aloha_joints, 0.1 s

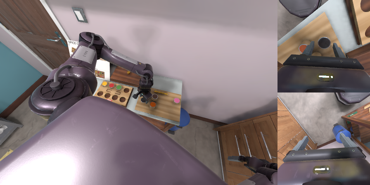R joints 0 4 28 104 11 -107 -39, 395 -430 104, 0 0 -100, 0 100 0, 110. L joints 79 52 -112 107 -63 -15 129, 394 232 69, 0 1 -100, 23 97 0, 65. Torso joints 830. Base. Head 40 58. Camera 108 43 726, 40 34 -85, 64 -77 0
[1.377, 0.912, -1.951, 1.862, -1.091, -0.264, 2.251, 0.59, 0.003, 0.065, 0.495, 1.821, 0.197, -1.859, -0.685, 1.00, 0.830, 0.000, 0.000, 0.000, 0.697, 1.021]

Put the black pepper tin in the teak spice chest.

[1.373, 0.912, -1.952, 1.859, -1.084, -0.266, 2.246, 0.59, 0.003, 0.065, 0.495, 1.821, 0.197, -1.859, -0.685, 1.00, 0.830, 0.000, 0.000, 0.000, 0.697, 1.021]
